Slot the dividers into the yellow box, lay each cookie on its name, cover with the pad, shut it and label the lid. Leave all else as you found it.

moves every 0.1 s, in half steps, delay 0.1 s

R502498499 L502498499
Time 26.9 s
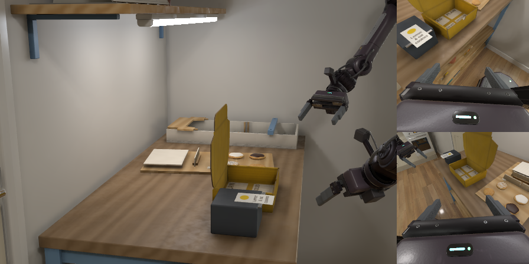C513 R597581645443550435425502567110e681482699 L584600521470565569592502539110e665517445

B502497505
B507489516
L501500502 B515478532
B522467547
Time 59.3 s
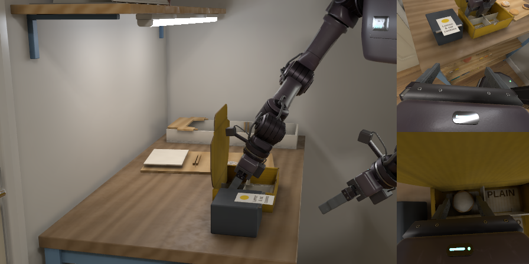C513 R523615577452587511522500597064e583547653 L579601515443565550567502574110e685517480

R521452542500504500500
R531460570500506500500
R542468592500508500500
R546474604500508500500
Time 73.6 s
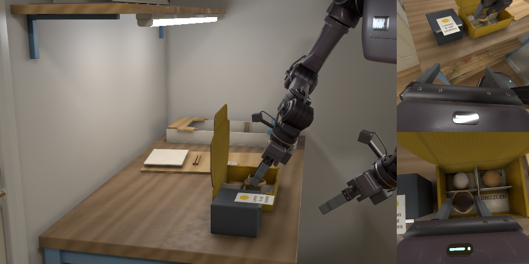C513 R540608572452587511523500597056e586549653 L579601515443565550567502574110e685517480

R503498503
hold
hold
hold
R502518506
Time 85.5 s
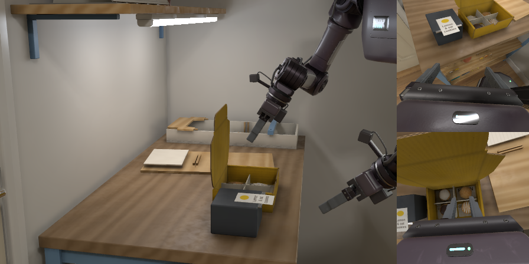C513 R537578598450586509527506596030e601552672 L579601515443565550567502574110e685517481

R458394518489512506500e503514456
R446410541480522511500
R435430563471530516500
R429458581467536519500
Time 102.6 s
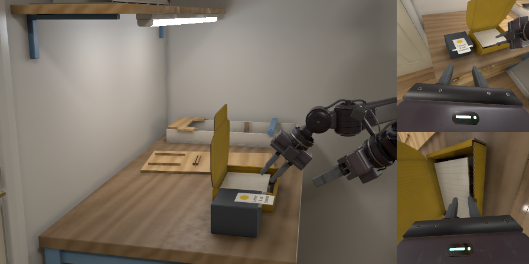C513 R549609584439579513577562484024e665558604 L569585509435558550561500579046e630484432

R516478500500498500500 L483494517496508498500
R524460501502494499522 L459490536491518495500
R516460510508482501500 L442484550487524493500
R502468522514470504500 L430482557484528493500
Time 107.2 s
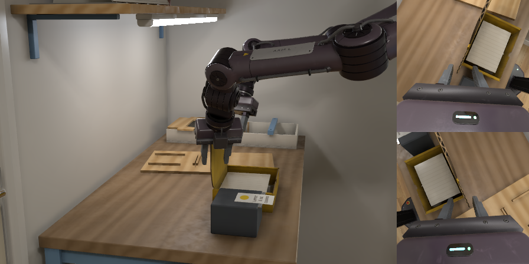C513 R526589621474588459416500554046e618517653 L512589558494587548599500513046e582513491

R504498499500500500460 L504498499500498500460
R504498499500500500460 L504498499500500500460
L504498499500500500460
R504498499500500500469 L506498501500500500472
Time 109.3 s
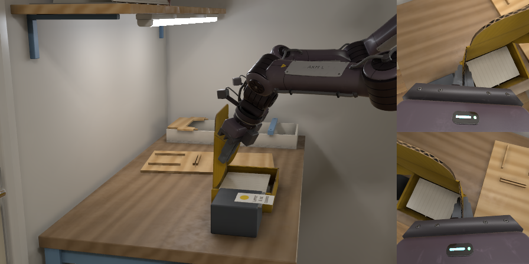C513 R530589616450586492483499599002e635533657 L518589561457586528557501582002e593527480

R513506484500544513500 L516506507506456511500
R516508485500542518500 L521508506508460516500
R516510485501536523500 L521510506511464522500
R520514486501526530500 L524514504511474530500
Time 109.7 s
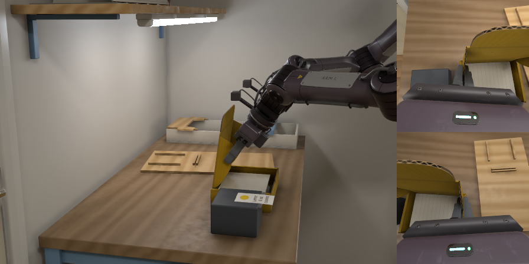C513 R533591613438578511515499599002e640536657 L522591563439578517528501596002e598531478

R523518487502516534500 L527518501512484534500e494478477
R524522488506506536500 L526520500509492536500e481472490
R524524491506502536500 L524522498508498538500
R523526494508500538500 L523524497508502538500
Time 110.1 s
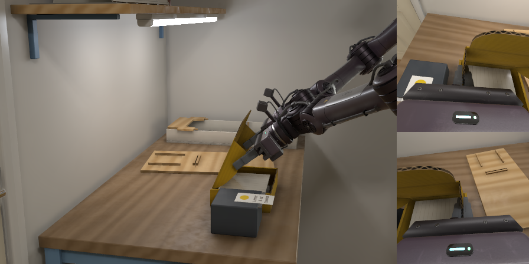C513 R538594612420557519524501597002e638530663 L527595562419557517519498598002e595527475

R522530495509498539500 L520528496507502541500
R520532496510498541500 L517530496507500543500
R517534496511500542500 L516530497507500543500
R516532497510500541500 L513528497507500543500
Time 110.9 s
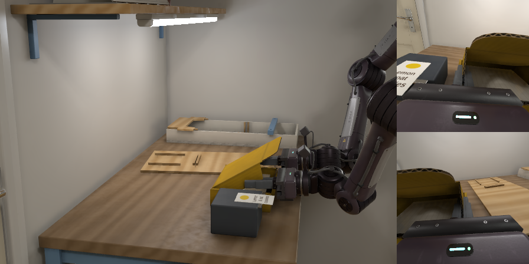C513 R544605611403507523523502597002e635544638 L533605561403507521521499598002e604543499

hold
L500500500
L500500500500500500500
hold
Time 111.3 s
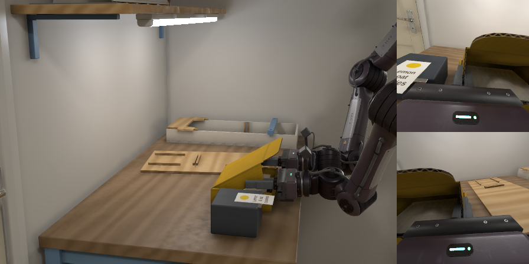C513 R544605611403507523523502597002e635544637 L533605561402507521521499598002e604543499

R503498500500500500500
hold
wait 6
R503498500500500500514
hold
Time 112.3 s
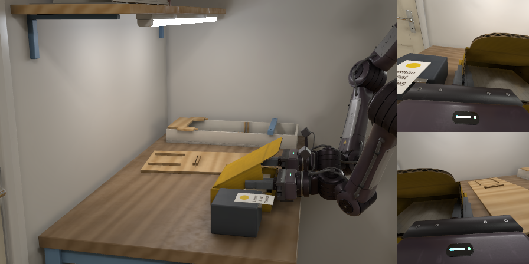C513 R544605611403507523523501597002e635544638 L533605561403507521521499598002e604543499

hold
hold
R504498499
R523496494
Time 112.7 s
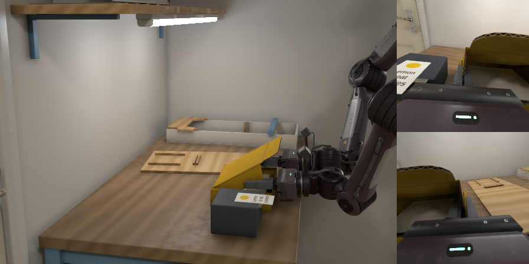C513 R544605611403507523523502597016e635544638 L533605561402507521521499598002e604543499

R550494485500498500500e523510509
R567492484e538516515
R574486489e558524520
R556468506e560512539
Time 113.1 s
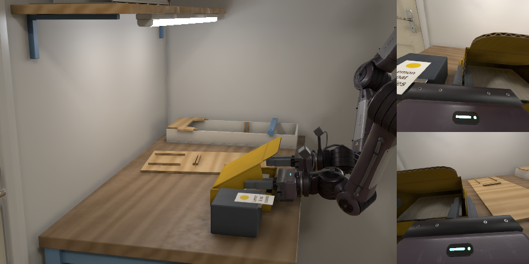C513 R557603608403508522522502597016e643548641 L533605561402507521521499598002e604543499

R534446529503500500530e546492560
R525438524509494492500e537476571
R528440503519486485500
R538446477529478476500
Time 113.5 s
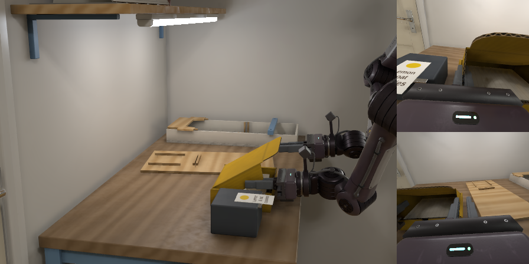C513 R564591611402512518518493598016e652543656 L533605561402507521521499598002e604543499

R546454455539472468500
R542464453536474471500
R531476465528480480500
R523480471521484485500e470474514
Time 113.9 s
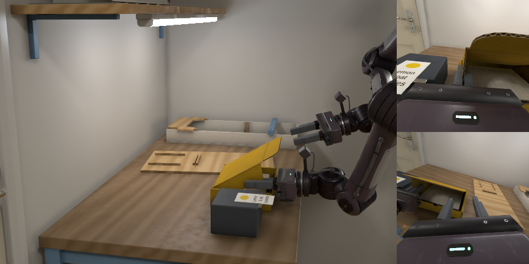C513 R572583603405529506496467594046e653536665 L533605561402507521521499598002e604543499

R522482470517486483500e423456503
R516482472520486481500e383430492 L502498499
R510482471528482477500e368406481
R507480471533478473500e398400485
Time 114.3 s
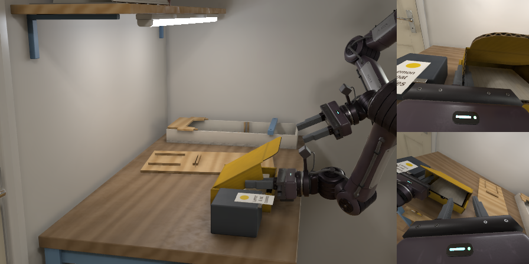C513 R575579597410543500478454586046e631522664 L533605561402508521521499598002e604543499

R501480473533480473500
R494486477526482479500
R488490482520486484500
R486492486517486483500
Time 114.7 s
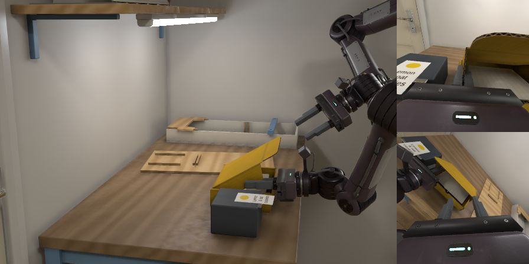C513 R573576592418557499459442570046e628510668 L533605561402507521521499598002e604543499

R486492486519486482500
R483494488519486485500
R475498492519486485500
R472500494517486483500e548584471
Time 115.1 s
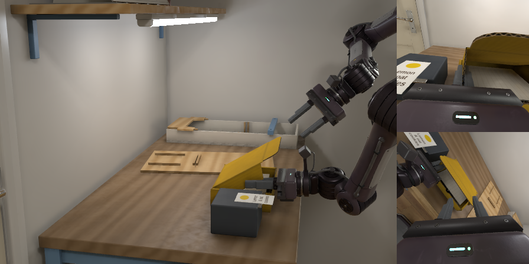C513 R568575589426567500445439557046e642522671 L533605561402507521521499598002e604543499

R471500496517486483500
R469496494519488485500
R465496492521486485500e499572413
R450494489526482479500e478576378
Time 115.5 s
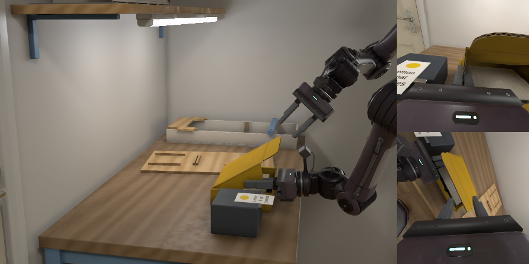C513 R561575588434575503432440542046e646540658 L533605561402507521521499598002e604543499

R443494490533478473500e457564346
R454496488529480476500
R467494491520486484500
R483494495511492491500
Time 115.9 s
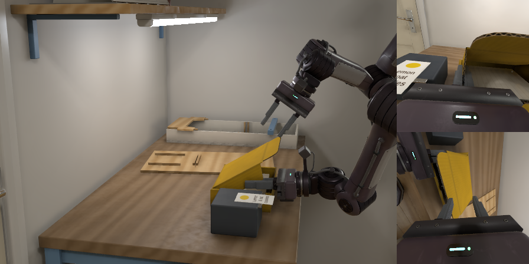C513 R550575586448584511418446520046e639549631 L532605561402508521521499598002e604543499

hold
hold
hold
hold
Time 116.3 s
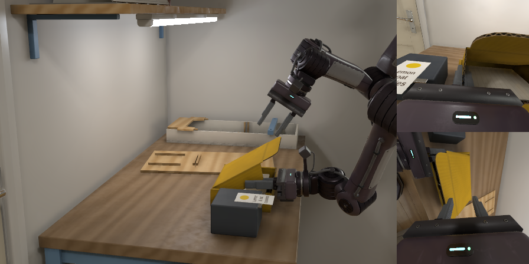C513 R550574586448585511417447518046e638549628 L533605561402507521521499598002e604543499

hold
hold
R501496502
hold
hold
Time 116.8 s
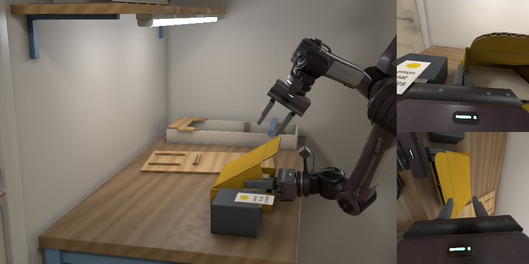C513 R549574586448585512417447518046e638549628 L533605561402507521521499598002e604543499

hold
R503516500
R501532502500498500500 L500498500
R505538503e473466556
R511538501e474466550
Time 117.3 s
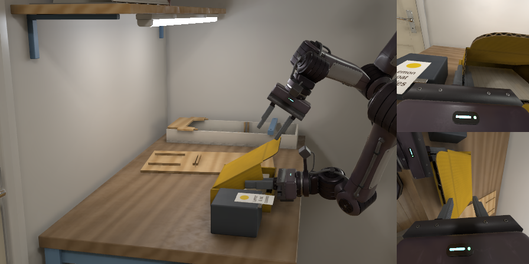C513 R549579586448585511417447518046e635545637 L532605561402508521521499598002e604543499

R510540500e479466543
R504544499e481468536
R493544504e476466530
R479538506e469462522 L504496502
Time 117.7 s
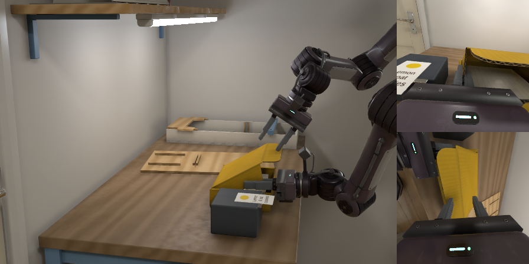C513 R550587586448585511417447518046e631539644 L532605561402506520520500598002e604544499

R471528508e470466511
R471520508e474472506
R482510507e481482502
hold
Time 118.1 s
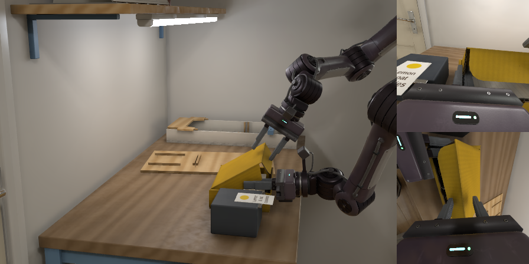C513 R545593587449585511417448518047e626533646 L532605561402507519519500598002e604544499

hold
R500500500
hold
R497500500501500502481
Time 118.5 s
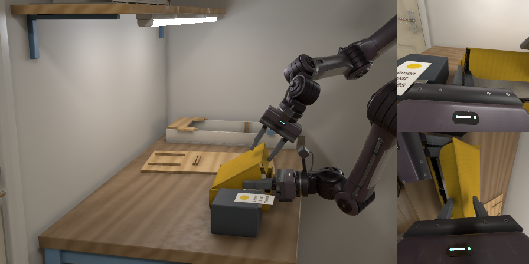C513 R545593588449585511417448518047e626533646 L532605561402507519519500598002e604544499

R493502501501496502500
R490504500501494502500e487480506
R491504502
hold
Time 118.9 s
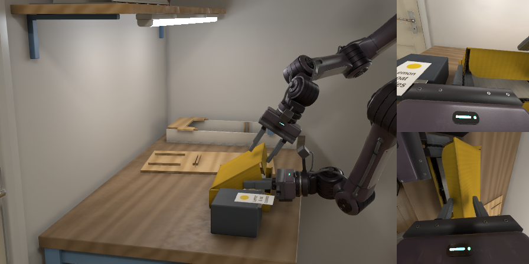C513 R544594588449585510416448515034e625531647 L531605561402507519519500598003e604543499

hold
hold
L503498500500500500500
hold
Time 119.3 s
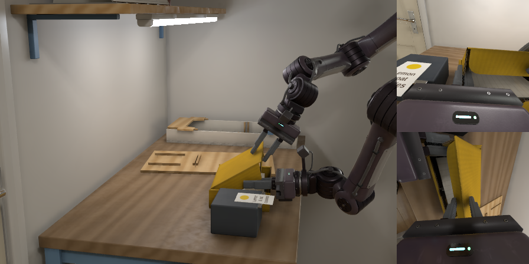C513 R544595588448585510416447515030e625531647 L531605561402508518518501598003e604543500

hold
L504498499
L502498499500500500500
hold
hold
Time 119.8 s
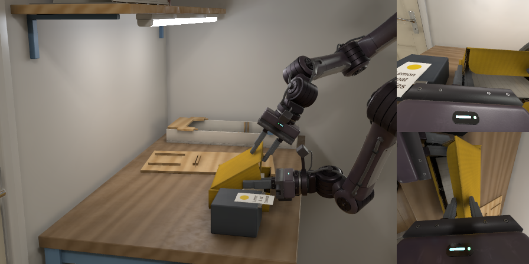C513 R543594588448585510416447515030e625531647 L531605561402509517518502598002e604543500

hold
hold
L503498500501500502511
hold
R502498499498500501500
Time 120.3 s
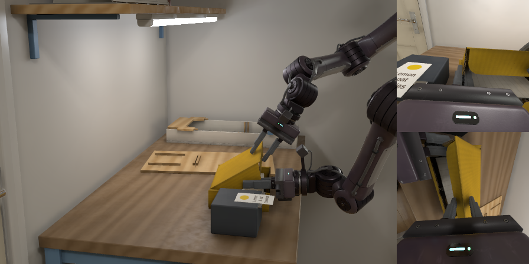C513 R543594588448585510416447515030e624531647 L531605561402508517517502599002e604543500

hold
hold
hold
L520496499504504502500
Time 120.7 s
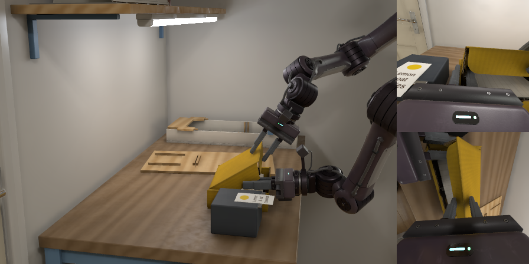C513 R543594588448585509417447515030e625531647 L531605561402508517517501598013e604543500

L550494495507504502500e523514481
L567490487504498502500e537522473
L569484483e544524469
L551470474500496500500e542516450
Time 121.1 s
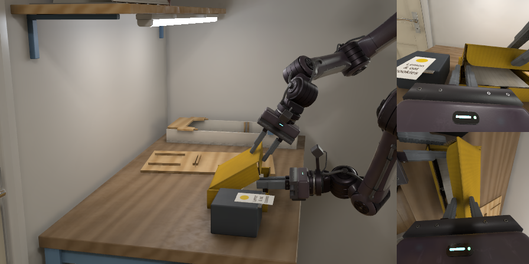C513 R543594588448585509417447515030e625531647 L544603559402507518518499598013e611547494

L520448458e529500428
L497438443e520486414
L489444426e524476409
L489458426e528476420
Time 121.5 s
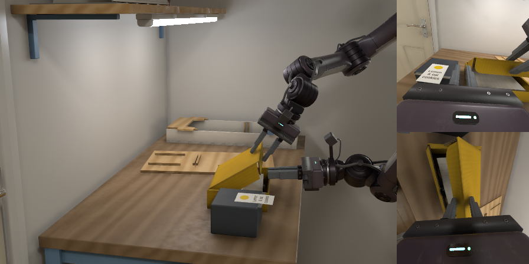C513 R543594588448585509417447515030e625531647 L545592546402508516516499599013e617545475

L490474444e524482444
L495488468e514492470
L500494487
L502498499
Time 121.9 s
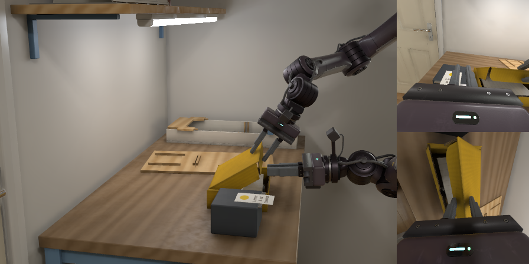C513 R543594588448585510417447515030e625531647 L544588538402507517517498599013e621542467

hold
hold
hold
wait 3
R502512499503498513500e491478515
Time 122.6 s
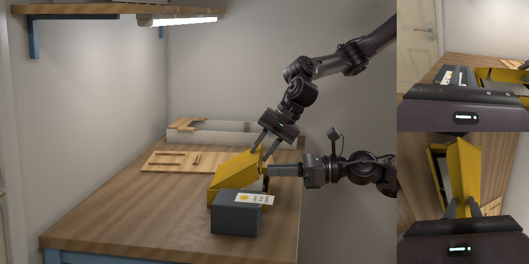C513 R543594588448585510417447515030e625531647 L543588538402507517517498599013e621542467

R502526496505498525500e483460527
R507534499504498530500e475452520
R508536501505498532500e465450505
R510536502504500530500e459454484 L501500502
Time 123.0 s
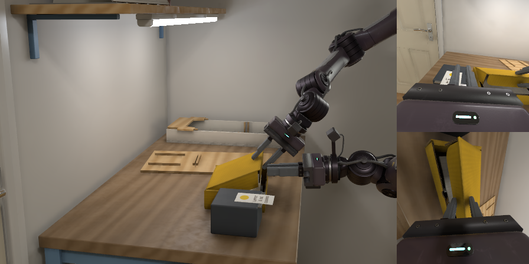C513 R544601587431571512429430512030e619521651 L544588538402507517517498599013e621542467

R510530502503500523500e463466473
R507516502501500502500
R506504501498500478507
R507500502494500464500
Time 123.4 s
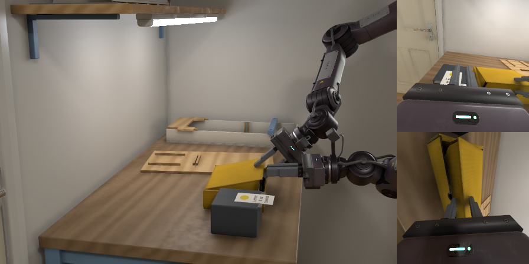C513 R545605587429570512431428512030e617519649 L543589538402507517517498599013e620542467

R507500502493500459516
R507500502494500461500
R508502501494500464526
R507500499495500468500
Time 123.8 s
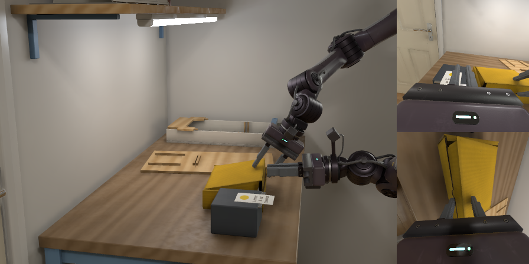C513 R546605587453588508414452515053e620526646 L543589538402507517517498599013e620542467

R507500499495500475500
R507500499497500487500
hold
hold
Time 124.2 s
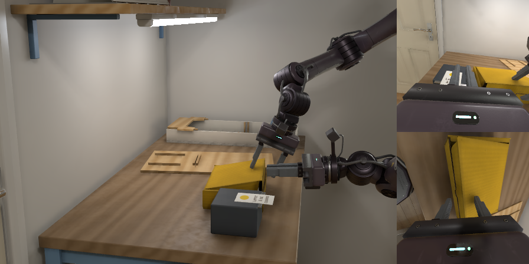C513 R547605587463593506409463516054e618526643 L543588538402507517517498599013e621542467

R501498502
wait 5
R503498503
hold
hold
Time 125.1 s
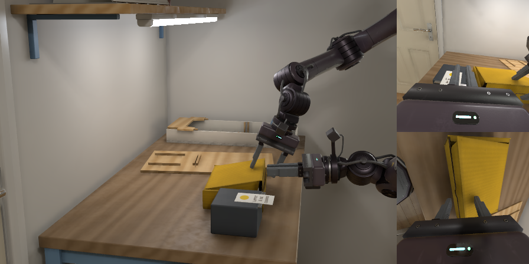C513 R547605587463593506409463516054e618526643 L543589538402507517517498599013e621542467

hold
R503502500
R503506500
R504510502
R504514502
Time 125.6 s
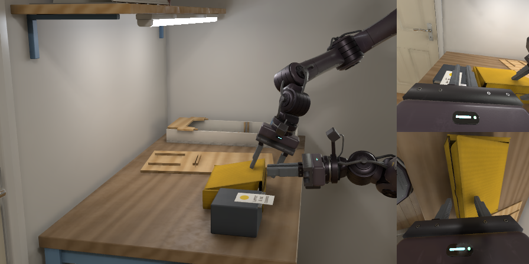C513 R547606587463593506409462516054e618526643 L543588538402507517517498599013e621542467

R504514502
R503512500
R503514500
R504514502
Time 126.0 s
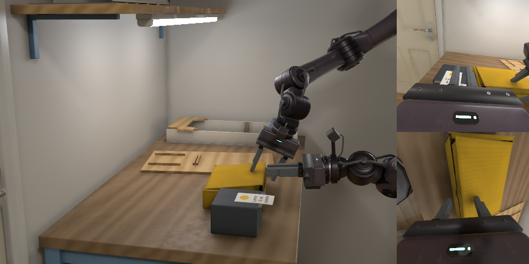C513 R547609587463593506409462516054e618526643 L543589538402507517517498599013e621542467

R504514502
R503514503
R503514503
R503514503
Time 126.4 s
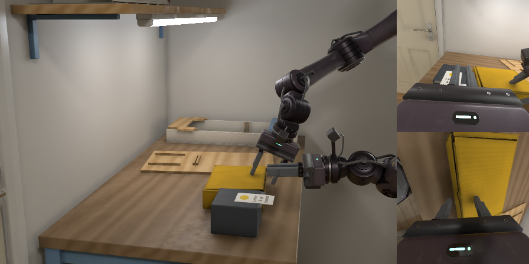C513 R547611587462592506409462516054e618527642 L543588538402507517517498599013e621542467

R503514503
R503512503
R503508503
hold
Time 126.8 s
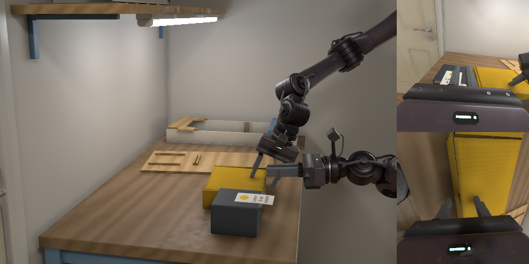C513 R547613587463593506409462515054e618527642 L543588538402507517517498599013e620542467

hold
R507478502 L507502496515496496511e519506498
R510454502499500498460 L511506491534494491500e538512492
R506442511490498498460 L518510488550492485500e537506488
R501446523479496494460e516488541 L523512484559490480500e524500485
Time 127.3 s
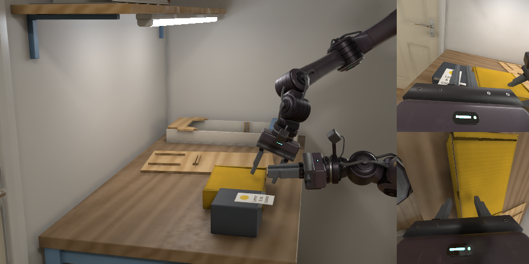C513 R548607587463593505408463516054e619525646 L544590537402510515513481597021e627544465

R485458545466494489500 L523516484565490478500
R473470566450490486460 L520516484565490478500
R467472576441488484472 L519516485565490478500
R467470576439488485500 L519516485565488478500
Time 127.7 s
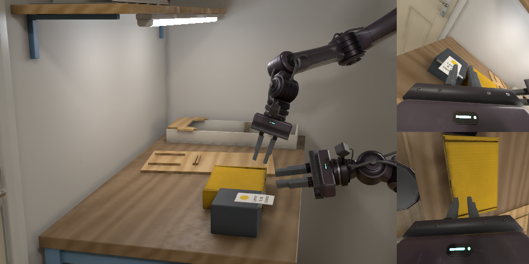C513 R544598598472593475405476519014e625522658 L549593533403519514499436577024e631542461

R471470565446490487500e480468504 L520514484559488480500
R476472553453492489500e458456483 L520512486555490481500
R483474542461494490500e444454463 L519512485555492481500
R488480533470496491500e443456449 L519512485556492483500
